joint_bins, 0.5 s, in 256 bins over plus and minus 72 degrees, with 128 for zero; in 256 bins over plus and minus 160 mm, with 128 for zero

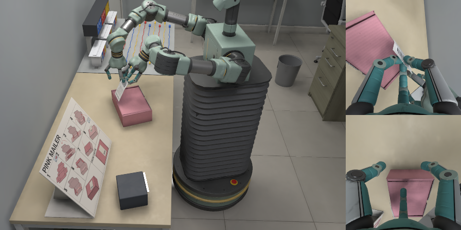R joints 110 15 -121 74 -93 89 45, 586 -111 118, 1 -7 -100, -94 34 -3, 86, tips 0 -51 147, 44 25 147, -44 26 147. L joints 108 13 -102 110 -150 107 74, 557 22 185, 63 11 -77, 75 13 64, 0, tips 0 9 146, 7 -4 144, -6 -4 145. Torso joints 295. Base. Camera 620 1412 1105, -17 -75 -64, -98 20 3

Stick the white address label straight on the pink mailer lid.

128 128 128 128 128 128 128 154 128 128 128 128 128 128 128 128 128 128 129 128 129 128 128 128 0 128 128 128 128 128 128 128 128 128 128 128 128 128
